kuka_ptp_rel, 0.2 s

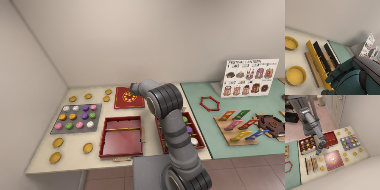R joints -23 37 -3 95 -54 56 117, 542 47 116, 6 -12 -99, 48 -87 13, 14, tips 12 26 104, 18 52 106, 3 53 105. Torso joints 581. Base. Head -5 48. Camera 19 153 732, 67 -5 -74, -8 -100 0

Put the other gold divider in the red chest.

PTP_REL {A1 3.41, A2 7.11, A3 -0.97, A4 -11.23, A5 4.55, A6 5.03, A7 -1.25}
GRIP(13.9)
